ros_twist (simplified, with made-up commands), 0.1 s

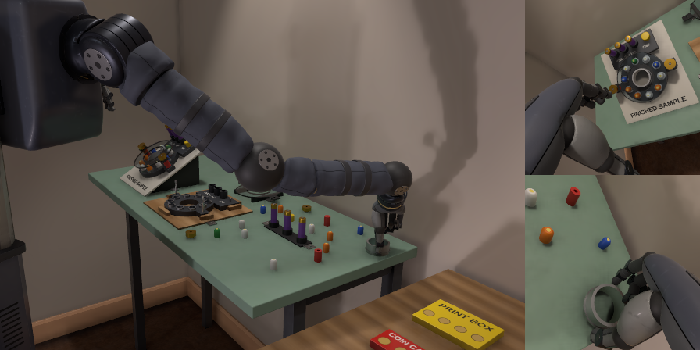R 520 -592 25, 0 0 -100, 94 35 0, 44, tips 15 6 125, 15 88 125, 6 43 74, -10 40 66, -22 39 59. L 461 315 273, 1 0 -100, -99 17 -1, 96, tips 15 12 123, 21 -106 124, 4 -106 125, -13 -107 122, -28 -104 102. Base. Camera -576 -920 526, 82 49 -29, 52 -86 1

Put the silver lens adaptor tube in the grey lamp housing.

right_twist: {linear: {x: 0.000, y: 0.000, z: 0.000}, angular: {x: 0.00, y: 0.00, z: 0.00}}
right_gripper: {position: 0.039}
right_thumb: {thumb_x: 0.000, thumb_y: 0.010, thumb_z: 0.000}
right_index: {index_x: 0.000, index_y: -0.010, index_z: 0.000}
right_middle: {middle_x: 0.000, middle_y: 0.000, middle_z: 0.000}
right_ring: {ring_x: 0.000, ring_y: 0.000, ring_z: 0.000}
right_little: {little_x: 0.000, little_y: 0.000, little_z: 0.000}
left_twist: {linear: {x: 0.000, y: 0.000, z: 0.000}, angular: {x: 0.00, y: 0.00, z: 0.00}}
left_gripper: {position: 0.096}
left_thumb: {thumb_x: 0.000, thumb_y: 0.000, thumb_z: 0.000}
left_index: {index_x: 0.000, index_y: 0.000, index_z: 0.000}
left_middle: {middle_x: 0.000, middle_y: 0.000, middle_z: 0.000}
left_ring: {ring_x: 0.000, ring_y: 0.000, ring_z: 0.000}
left_little: {little_x: 0.000, little_y: 0.000, little_z: 0.000}
cmd_vel: {linear: {x: 0.000, y: 0.000}, angular: {z: 0.00}}
